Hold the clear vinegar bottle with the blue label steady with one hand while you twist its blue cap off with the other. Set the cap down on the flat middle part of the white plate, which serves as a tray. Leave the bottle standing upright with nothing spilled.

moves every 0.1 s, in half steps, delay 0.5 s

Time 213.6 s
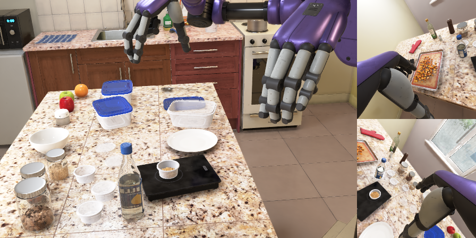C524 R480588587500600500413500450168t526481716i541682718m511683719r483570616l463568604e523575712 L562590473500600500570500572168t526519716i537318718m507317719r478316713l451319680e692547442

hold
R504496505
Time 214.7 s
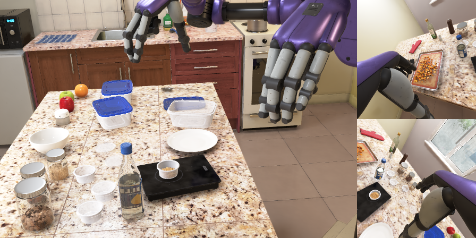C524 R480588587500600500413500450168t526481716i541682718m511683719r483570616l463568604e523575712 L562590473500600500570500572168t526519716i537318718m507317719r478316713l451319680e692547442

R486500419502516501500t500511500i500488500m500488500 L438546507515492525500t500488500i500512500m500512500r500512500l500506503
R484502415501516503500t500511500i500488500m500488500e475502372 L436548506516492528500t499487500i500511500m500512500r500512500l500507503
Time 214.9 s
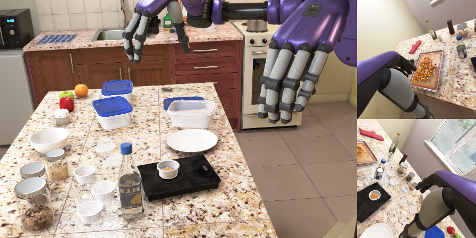C524 R479588586500600500413500451165t526485717i541674720m511678719r483570616l463568604e523575711 L561591473499600500570501572165t527514717i537323719m507322719r478321713l451322682e692547442

R485502413500518504500t500512500i500488500m500488500e481498381 L435550507517492529500t500488500i500511500m500512500r500512500l500508503
R486502412500518504500t500511500i500488500m500488500 L432550508517490529500t500496500i500505500m500505500r500505500l500511503
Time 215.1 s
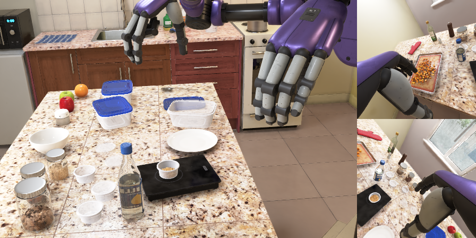C524 R478588581501600500411500454148t527494718i542665719m511670719r483570616l463568604e521576706 L557593473494600504568502573147t527505718i537332719m507330719r478329713l451329685e692550441

R485504413497518505500t500510500i500495500m500488500 L431550510516490531500t500497500i500504500m500505500r500504500l500509501e490582508
R485506413497518505500t500510500i500495500m500495500 L431550510516490531500m500501500l500505500e491582511
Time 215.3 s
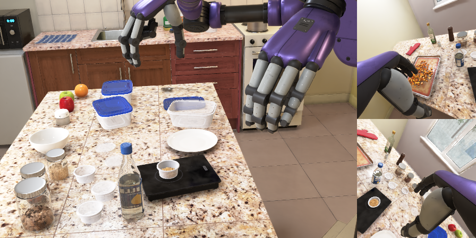C524 R476589573501600500408501460132t527501718i541657719m511661719r483570616l463568604e518577696 L550598474487599509566502575131t527497718i537341719m507339719r478338713l452333687e690555442

R484508415497518505500t500509500m500495500 L434552509516490531500t500489500i500506500m500503500e492584514
R485510413499518506500t500501500i500497500r500500499l500500499 L435554510516490531500t500498500i500502500m500501500
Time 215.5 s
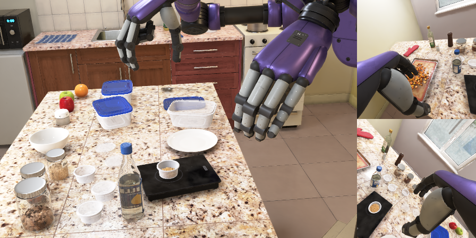C524 R474589564502600501406502466117t527508718i542649719m511653719r483570616l463568604e515577685 L542603475477596514564504577115t526488718i537348719m507347719r478346713l452338689e690562441

R485512413499518506500t500510499i499492499m500491499r500501496l500501497 L435554507516488531500t500502500i500499500
R485512413497518505500t500502500i500498500m500499500r500500499l501500500 L434556509517488529500
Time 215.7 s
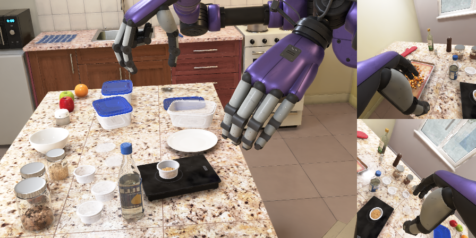C524 R472590554502600501404503473102t527516718i542641719m511645719r483570616l463568604e514576673 L534608476468593520561504579108t527485718i537352719m507351719r478350713l452346691e689570442

R484514415497518505500t500512499i500496500m500495499r500501497l501500498 L432554512517488529500
R485518416498518508500t500497500i501504500m500503500r500500502l501499502 L432554512516488531500
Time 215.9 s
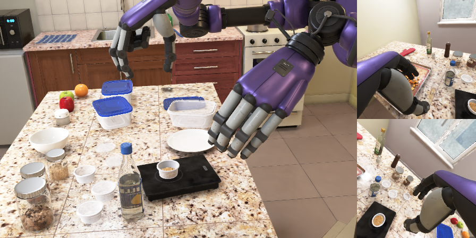C524 R470590545502600501402503480092t527522718i542639719m511641719r483570616l463568604e513575663 L525613477459588524558505581104t526483718i537353719m507352719r478352713l452349691e688577442

R485522416498518508500i500503500 L433556513516488531500e476590555
R486526419496518507500l500500502 L436558513516486531500e473588563
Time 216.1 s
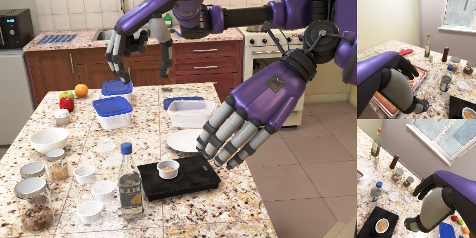C524 R468592536503600501401503487088t527524718i541637719m511638719r483570615l462569604e514574652 L517619478450582528555505583099t526479718i537356719m507353719r478352713l452349691e688585444

R487528422496518507500 L438556514516486531500e470586573
R487532429497516510500 L441554516516486528500
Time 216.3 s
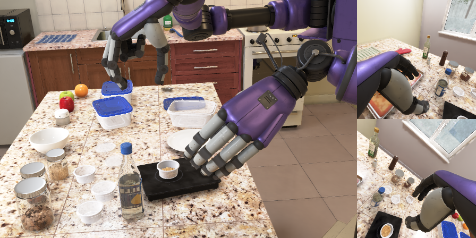C524 R466593526503600501400503494080t527529717i541634719m511636719r483570614l463569603e516573640 L509624479442575532552504585102t526482718i537354719m507353719r478352713l452349691e686593447

R489534437497514510500 L446550516515488525500e464562579
R494534452496512507500 L457544514513488522500e464536567
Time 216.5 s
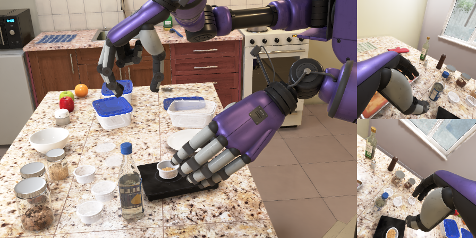C524 R464596517503600502400503501080t527530717i542636719m511636719r483570614l463568603e518572630 L501630480434567534549504587103t526483718i537354719m507353719r478352713l452349691e684602451

R495530466496510507500 L467536513509488520500e465522558
R496522479496508507500 L479522511506490513500e469512547
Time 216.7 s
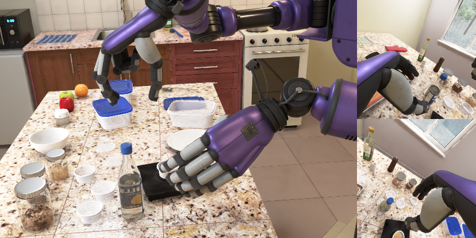C524 R462599508504600502400504508085t527527717i541637719m511638719r483570616l463568604e522570619 L493635481427558536546503589103t526483718i537354719m507353719r478352713l452349691e682610456

R500516488 L488514512503492507500e473504540
L497504505e478496529
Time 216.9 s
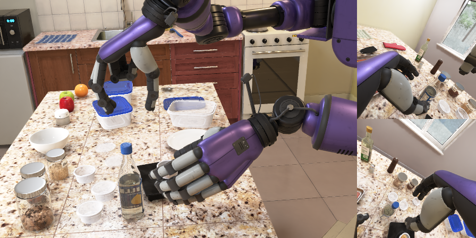C524 R460603501503600502401503514085t527526717i541637719m511638719r483570616l463568604e526569609 L486640483421549537543501590103t526483718i537354719m507353719r478352713l452349691e680618462

hold
hold
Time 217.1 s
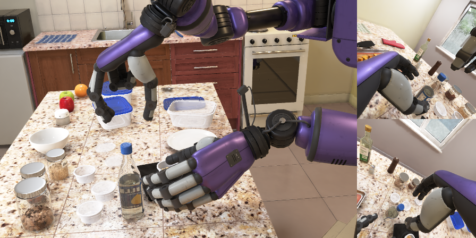C524 R459607495503600502402503519085t527526717i541637719m511638719r483570616l463568604e530569602 L481645483417541537541500591103t526483718i537354719m507353719r478352713l452349691e677622468

L502498501500500500500
hold
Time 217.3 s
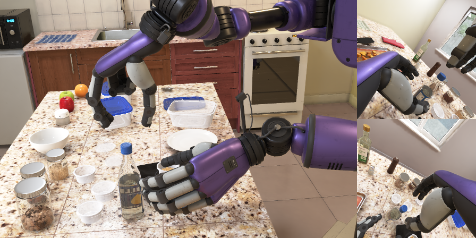C524 R459609493502600502402502521085t527526717i541637719m511638719r483570616l463568604e532569599 L478647485414536536539500592103t526483718i537354719m507353719r478352713l452349691e676623471

hold
hold
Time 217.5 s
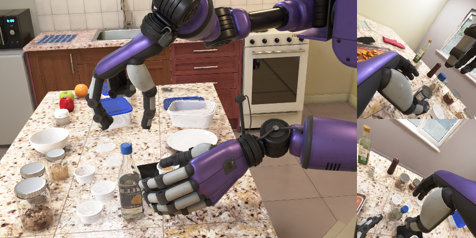C524 R459610493501600501402500521085t527526717i541637719m511638719r483570616l463568604e532570598 L478647485413536535538500593103t526483718i537354719m507353719r478352713l452349691e675624472

hold
L504496505
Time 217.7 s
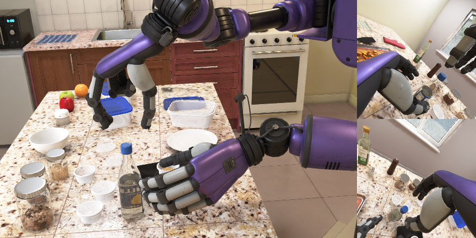C524 R459610493500600501402500521085t527526717i541637719m511638719r483570616l463568604e531570599 L478647485413536535537500593103t526483718i537354719m507353719r478352713l452349691e675624473

R504496500 L506494506
hold
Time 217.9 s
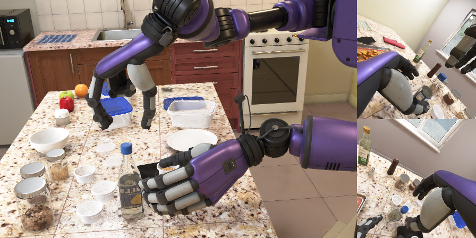C524 R459610493500600500402500521085t527526717i541637719m511638719r483570616l463568604e531570599 L478648485413536535538500593103t526483718i537354719m507353719r478352713l452349691e675624473

hold
hold
hold
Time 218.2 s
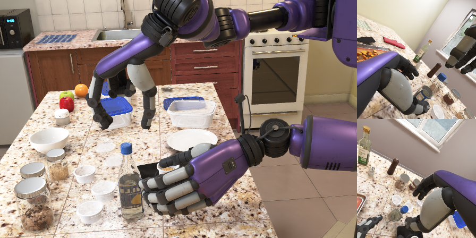C524 R459610493500600500402500521085t527526717i541637719m511638719r483570616l463568604e531570599 L478647485413536535537500593103t526483718i537354719m507353719r478352713l452349691e675624473

R503500502t500507500i500494500m500495500 L493502503t500494500i500506500m500506500r500506500l500507500e477482519
R503502502t500513500i500488500m500489500 L484506504t500488500i500512500m500512500r500512500l500513500e466472526
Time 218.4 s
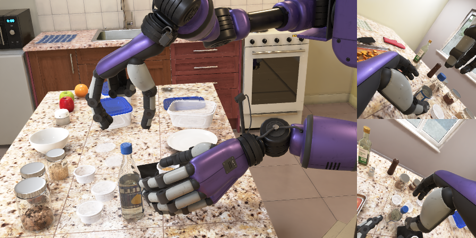C524 R459610493500600500402500521085t527526717i541637719m511638719r483570616l463568604e531570599 L478647485413536535537500593103t526483718i537354719m507353719r478352713l452349691e675624472

R503504502t500512500i500488500m500489500 L467512508499502497500t500488500i500511500m500512500r500512500e450460540
R502508501t500510500i500488500m500489500 L458518512t500494500i500503500m500501500r500506500l500504500e439452554
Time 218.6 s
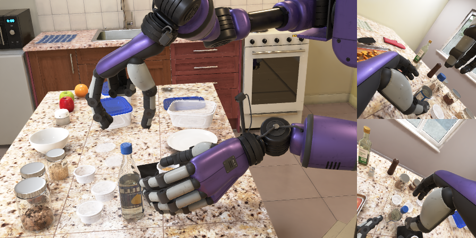C524 R459609493500600500402500521085t527526717i541637719m511638719r483570616l463568604e532570599 L478647485413536535537500593103t526483718i537354719m507353719r478352713l452349691e675624472

R503510499t500508500i500495500m500496500 L454516514t500501500i500502500m500502500r500502500l500501500e431448571
R502510501t499501500i500496500m500496500 L456516515498498496500t500498500i500503500m500502500e430456588
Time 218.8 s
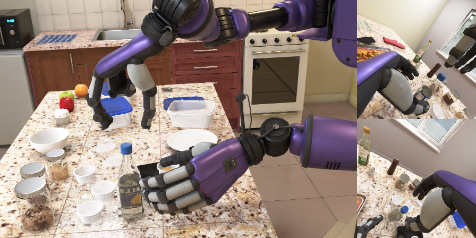C524 R459609493500600501402500521084t527526717i541637719m511637719r483570616l463568604e532570599 L478647485413536535537500593102t526483718i537354719m507353719r478352713l452349691e675624472

R503510502t499502500m500496500 L462514517498498496500t501487498i500509499m500506499e434466598
R503512502t500501500m500499500 L472514518t500495500i500504500m500505500r500505500l500504500
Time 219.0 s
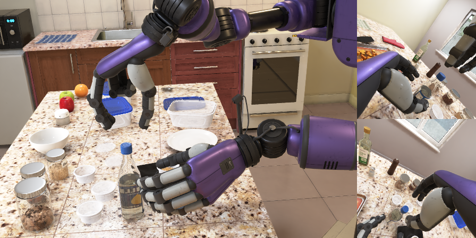C524 R459610492500600500402500521067t527536717i541628719m511629719r483570616l463568604e531570599 L475648486414535536538500592085t526474718i537363719m507362719r478361713l452360691e673622473

R503512499t501511498i500494499m500496499r500500496l501500497 L483508513t499497500i500504500m500505500l500506500
R503512499t500502500i500499500m500499500r500500499l501500500 L492504509498496496500t499499501i500504501m500504501r500505500l500506500
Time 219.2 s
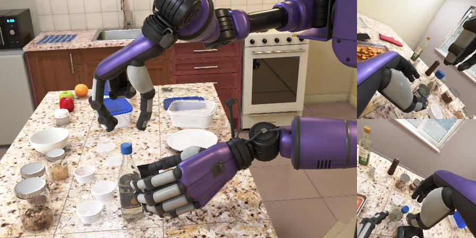C524 R459611492500600500402500521054t527541717i541621719m511623719r483570616l463568604e531571599 L469651487414536537540500592080t526471718i536365719m507363719r478365713l452361691e669618477

R503510499t500508498i500496499m500495499r500500497l500500497 Li500505500m500505500r500505500l500506500
R503510499t499496501i500503501m500501501r500500502l500500502 L506496506t500497500i500499500m500505500r500505500l500506500
